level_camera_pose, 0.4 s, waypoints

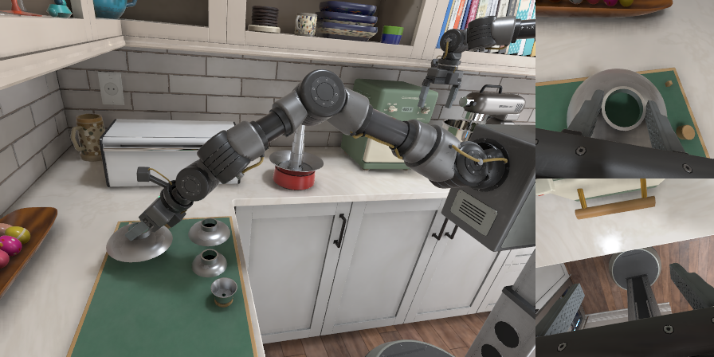R 623 195 1102, 0 100 0, 97 0 25, 110. L -263 439 585, -70 71 11, 16 0 99, 53. Camera 532, 4 44 90, 100 -8 0
R656549526500600500597500525110 L434610396430571511516500599053

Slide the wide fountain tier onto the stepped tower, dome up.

L446585429435571526537500593043
